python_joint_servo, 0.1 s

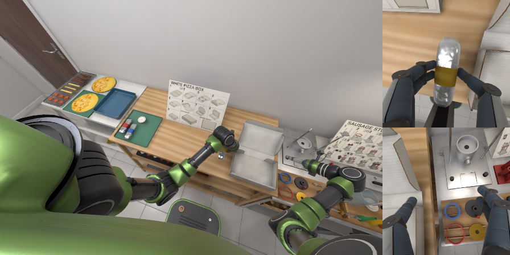R joints 43 15 84 51 -101 47, 559 -480 962, 55 -2 -83, -5 -100 0, 117, tips 0 -67 145, 12 67 147, -12 66 147. L joints -33 10 95 19 -78 117, 509 -50 948, 24 17 -96, 1 -99 -17, 36, tips 0 27 145, 12 -25 146, -12 -27 147. Torso joints 744. Base. Camera 101 20 1736, 52 17 -84, 32 -95 0
right.servo_j([0.746, 0.258, 1.470, 0.896, -1.760, 0.816])
right.gripper.move(0.117)
right.move_thumb(0.000, -0.067, 0.145)
right.move_index(0.012, 0.067, 0.147)
right.move_middle(-0.012, 0.066, 0.147)
left.servo_j([-0.567, 0.166, 1.665, 0.337, -1.363, 2.050])
left.gripper.move(0.036)
left.move_thumb(0.000, 0.027, 0.145)
left.move_index(0.012, -0.025, 0.146)
left.move_middle(-0.012, -0.027, 0.147)
torso.move(0.744)
base.move(0.000, 0.000, 0.000)

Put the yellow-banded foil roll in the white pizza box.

right.move_thumb(0.000, -0.067, 0.146)
left.servo_j([-0.697, 0.250, 1.552, 0.286, -1.292, 2.159])
left.gripper.move(0.021)
left.move_thumb(0.000, 0.017, 0.142)
left.move_index(0.012, -0.018, 0.144)
left.move_middle(-0.012, -0.016, 0.144)
